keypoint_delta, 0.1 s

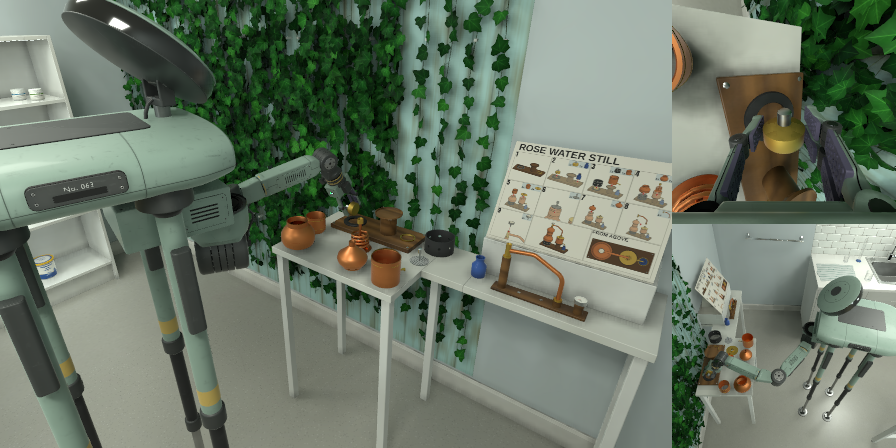R 42 641 1475, 36 86 36, 55 -50 66, 50. Base. Camera 724, -1 44 90, 100 2 0

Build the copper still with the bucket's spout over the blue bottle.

R504503492495492527497496502 B500500500
